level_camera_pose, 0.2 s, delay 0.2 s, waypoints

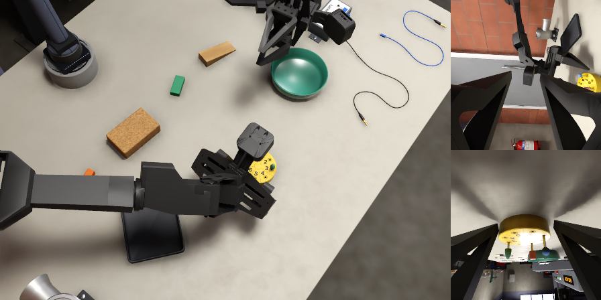R 77 787 321, 37 79 50, -80 -1 61, 66. L 93 625 476, -48 0 -88, 0 100 0, 34. Camera 807, 4 90 43, 100 -4 0
R519697330537579550420499561066 L523656369452500412500600500034

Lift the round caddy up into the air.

R521697331538579549421499561066 L523656369452501412501600500034
